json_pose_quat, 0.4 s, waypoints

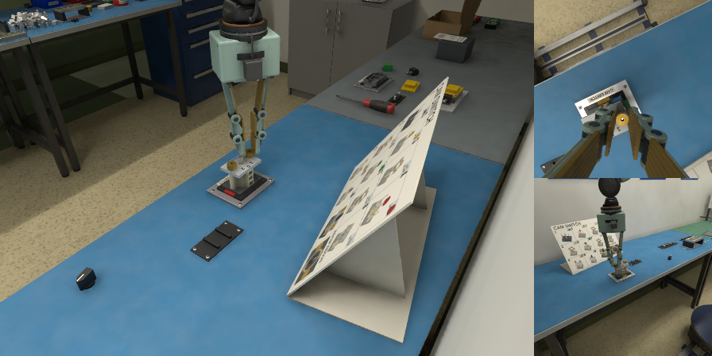R 728 457 103, 0 0 -100, 89 45 0, 20. Base. Camera 865 -277 553, -10 80 -59, 99 12 -1
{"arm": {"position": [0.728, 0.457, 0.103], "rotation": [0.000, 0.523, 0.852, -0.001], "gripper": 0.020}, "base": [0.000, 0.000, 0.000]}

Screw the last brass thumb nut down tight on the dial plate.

{"arm": {"position": [0.733, 0.457, 0.102], "rotation": [-0.001, 0.774, 0.634, 0.002], "gripper": 0.016}}
